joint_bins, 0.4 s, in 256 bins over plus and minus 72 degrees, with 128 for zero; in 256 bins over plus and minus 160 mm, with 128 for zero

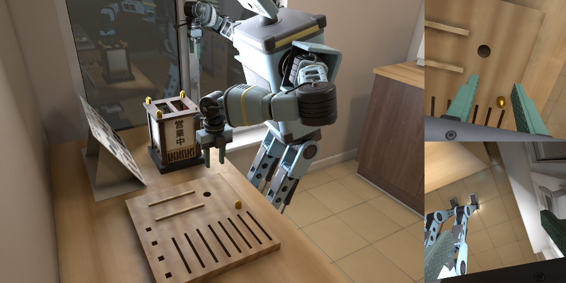R joints 107 93 -60 135 -67 111 -133, 259 -399 346, 0 0 -100, 0 -100 0, 110. L joints 117 67 -111 121 87 -78 -28, 393 321 164, 0 0 -100, -99 -14 0, 42. Torso joints 477. Base. Camera 673 1187 757, -26 -83 -49, -95 31 -1

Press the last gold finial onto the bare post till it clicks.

128 128 128 128 128 128 128 255 118 152 123 130 114 137 108 98 128 128 128 128
